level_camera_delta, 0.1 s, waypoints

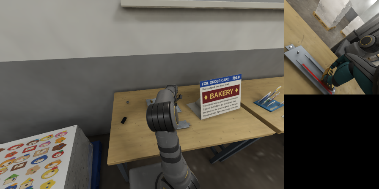R 203 543 390, -3 99 15, 16 15 -98, 10, tips 14 24 104, 13 55 105, 5 38 52. Base. Camera 626, 0 63 78, 100 0 0

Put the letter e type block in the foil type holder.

R501528499500500500490t500511497i502488496m500500501 B500500500
